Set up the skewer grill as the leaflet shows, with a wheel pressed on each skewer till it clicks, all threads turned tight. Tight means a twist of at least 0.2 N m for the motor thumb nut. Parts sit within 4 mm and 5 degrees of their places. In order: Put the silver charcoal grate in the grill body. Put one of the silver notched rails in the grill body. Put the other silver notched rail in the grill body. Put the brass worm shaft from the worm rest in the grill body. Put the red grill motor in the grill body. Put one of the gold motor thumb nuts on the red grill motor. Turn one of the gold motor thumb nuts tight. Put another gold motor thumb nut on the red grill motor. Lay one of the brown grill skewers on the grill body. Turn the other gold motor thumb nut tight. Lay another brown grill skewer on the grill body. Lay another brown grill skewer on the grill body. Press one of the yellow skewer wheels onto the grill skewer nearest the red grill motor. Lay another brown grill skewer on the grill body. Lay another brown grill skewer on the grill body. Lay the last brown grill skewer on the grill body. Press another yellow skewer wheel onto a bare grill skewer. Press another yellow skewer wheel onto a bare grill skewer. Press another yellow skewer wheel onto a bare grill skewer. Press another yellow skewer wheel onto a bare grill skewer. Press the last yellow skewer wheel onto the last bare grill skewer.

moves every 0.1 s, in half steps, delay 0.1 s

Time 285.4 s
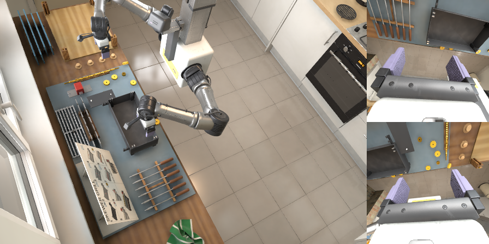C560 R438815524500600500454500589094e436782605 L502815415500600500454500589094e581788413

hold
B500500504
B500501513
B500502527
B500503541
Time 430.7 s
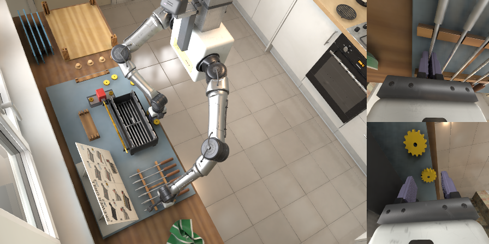C560 R519894470500600500588500547055e464821524 L535900346500600500453500589005e582798382

R498502500500500500500
R500500500
hold
hold
hold
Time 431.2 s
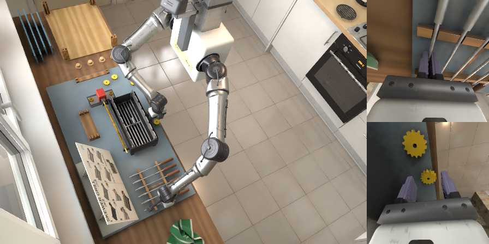C560 R519894470500600500588500548055e464821524 L535900346500600500453500589005e582798382

R500506500
R500512500
R500520500
R498526499
R498530500
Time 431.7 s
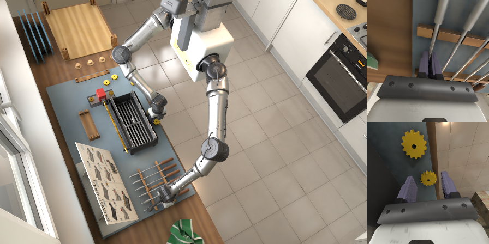C560 R519896470500600500588500548055e464822524 L535900346500600500454500589005e582798382

R500528500500500500460
R500520500500500500460
R500510500500500500460
R500504500
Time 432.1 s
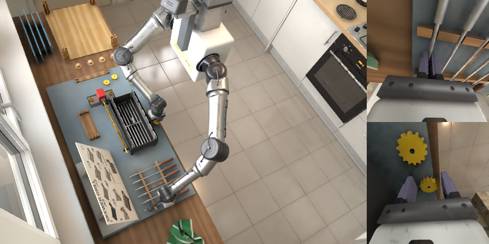C560 R519902470500600500588500548055e466825525 L535900346500600500453500589005e582798382

R500502500500500500460
R500500500500500500460
hold
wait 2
R500492502
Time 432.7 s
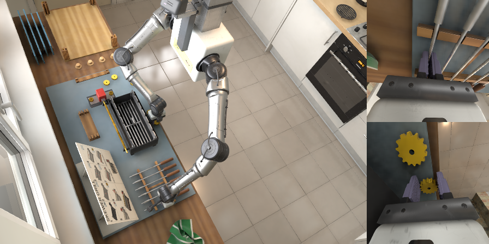C560 R519902470500600500588500548039e466825525 L535900346500600500453500589005e582798382

R503480505
R507470521500496500500
R513468542500492500500
R519474569500486500500
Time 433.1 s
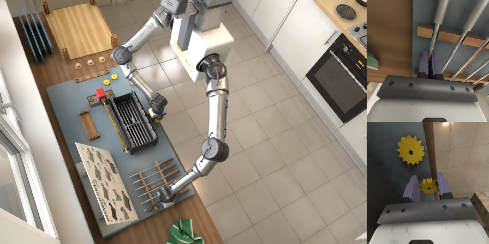C560 R520898473500600500587500549039e465823525 L535900346500600500454500589005e582798382

R529482590500484500500e475490525
R530490602502480500500
R524494603502480500500
R503500596502480500500
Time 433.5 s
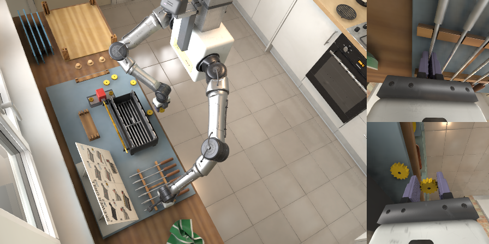C560 R525894494500600500579500561039e458821532 L535900346500600500454500589005e582798382

R478504584500478500500
R440508566500478500500
R413510555500480500500e446452565
R396510547502480500500e447456583
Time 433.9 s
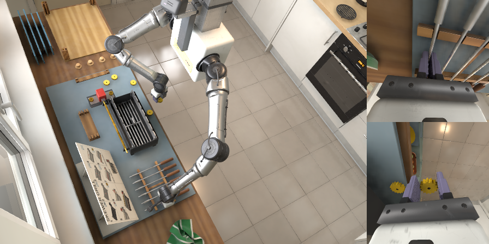C560 R518895508500600500571500571039e452819541 L535900346500600500454500589005e582798382

R393512543502478500500e455472600
R395514543500480500500e465486614
R399514540500482502500e474490610
R414516534500484502500e484496595
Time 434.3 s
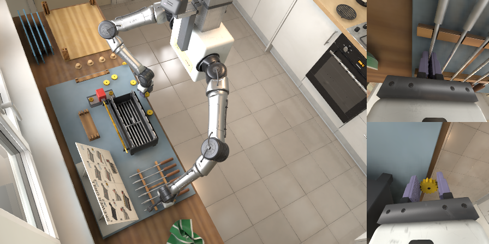C560 R496898517500600500560500580039e443812560 L535900346500600500454500589005e582798382

R434518525500486500500
R460516514
R479514507500496500517
R495510503
